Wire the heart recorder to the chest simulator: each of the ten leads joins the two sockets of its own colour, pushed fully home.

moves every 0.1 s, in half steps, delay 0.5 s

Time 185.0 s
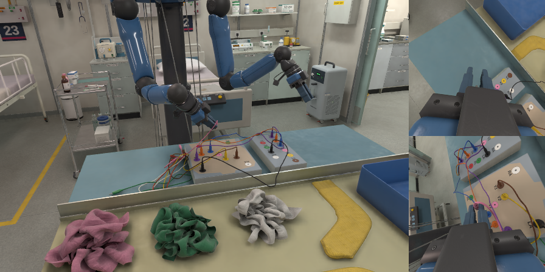C525 R510618510558572539512539409010e433585554 L615601537549580465441501419021e530592599

R502546499477476485500
R502542499480482488500
R500538500486488493500
R498522501493494495500
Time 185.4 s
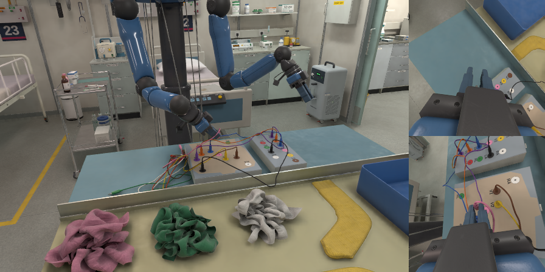C525 R512628508560571537532520408010e433585554 L615601537549580465441500419021e530592599

hold
hold
R500500500
hold
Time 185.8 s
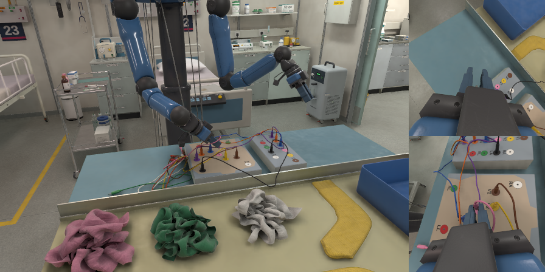C525 R513639508561571535548502412010e434585553 L615601537549580465441501419021e530592599

hold
R498486501
R500474503
R501468502
R503468497
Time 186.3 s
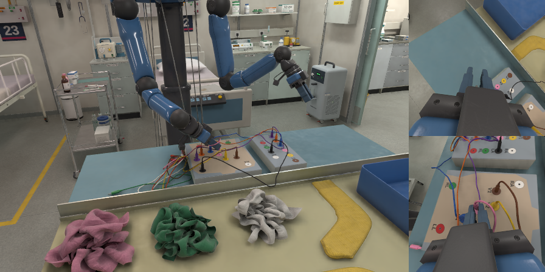C525 R513641508562570535549500413010e434585553 L615601537549580465441500419021e530592599

R505478491
R509490482
R509506482
R509518485498500501500
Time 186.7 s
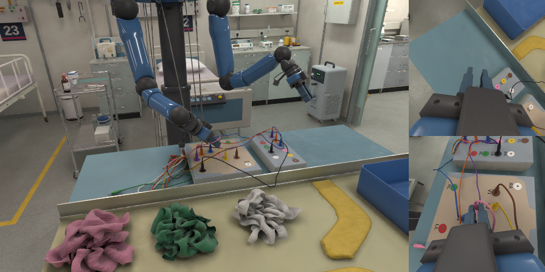C525 R513637508562571535549500413010e433585554 L615601537549580465441501419021e530592599

R505530493
R502534499
R498534501
R498528501
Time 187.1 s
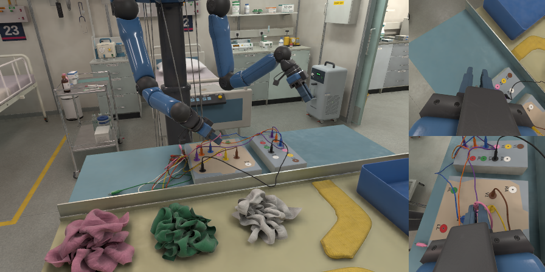C525 R514633505562570535549500413010e434584552 L615601537549580465441500419021e530592599

R495516509
R490506516
R488502520
R490498519
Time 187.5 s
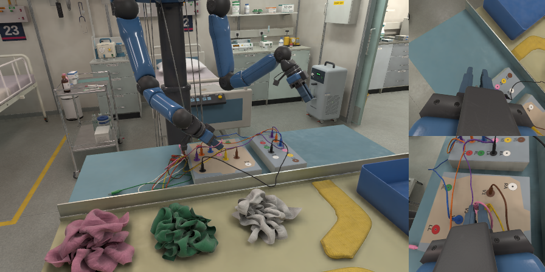C525 R515640504561571535550500413010e436583549 L615601537549580465441500419021e530592599

hold
R502496499
hold
hold
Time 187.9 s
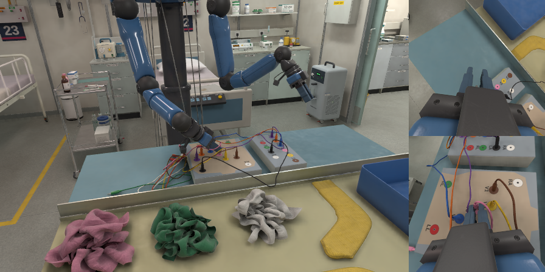C525 R513643506561571535549500413010e435583551 L615601537549580465441501419021e530592599

hold
hold
hold
hold
